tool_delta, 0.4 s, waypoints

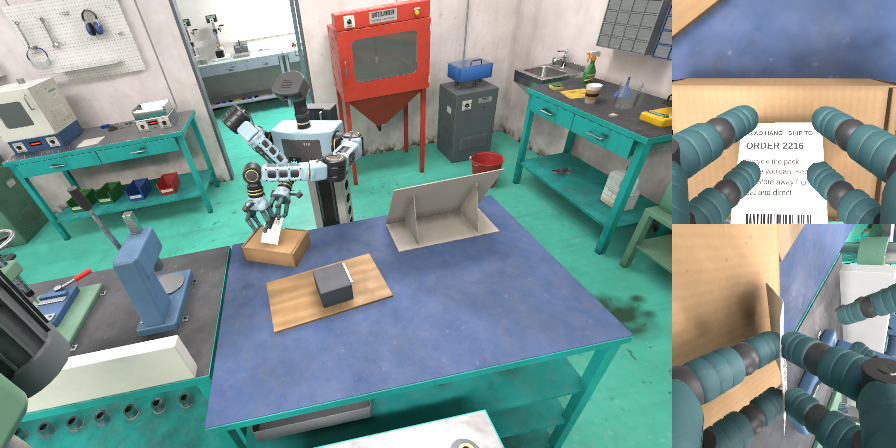R -353 789 1179, -28 50 -82, -16 -87 -47, 0, tips 19 -7 129, 19 5 128, -19 6 129, -19 -6 128. L -389 768 1090, -6 98 -16, -94 0 33, 29, tips 18 23 131, 19 -22 131, -19 -22 131, -19 22 131. Base. Camera 936, -8 58 81, 99 13 0

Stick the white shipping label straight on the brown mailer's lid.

R501468517500499501500t500505497i500491495m500489495r500512494 L496496549500500500501t500500500i500500500m500500500 B500500500
